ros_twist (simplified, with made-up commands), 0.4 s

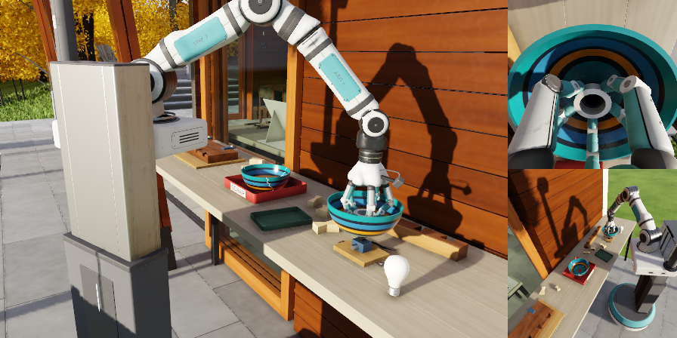R 338 -519 122, 0 1 -100, -24 97 1, 51, tips 0 -33 146, 32 -11 146, 20 27 146, -20 27 146, -32 -10 146. Base. Camera -669 -878 547, 78 57 -28, 59 -81 1

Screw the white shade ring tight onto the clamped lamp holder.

twist: {linear: {x: -0.001, y: 0.000, z: -0.023}, angular: {x: 0.00, y: 0.00, z: 0.00}}
gripper: {position: 0.036}
thumb: {thumb_x: 0.000, thumb_y: 0.000, thumb_z: 0.000}
index: {index_x: 0.000, index_y: 0.000, index_z: 0.000}
middle: {middle_x: 0.000, middle_y: 0.000, middle_z: 0.000}
ring: {ring_x: 0.000, ring_y: 0.000, ring_z: 0.000}
little: {little_x: 0.000, little_y: 0.000, little_z: 0.000}
cmd_vel: {linear: {x: 0.000, y: 0.000}, angular: {z: 0.000}}
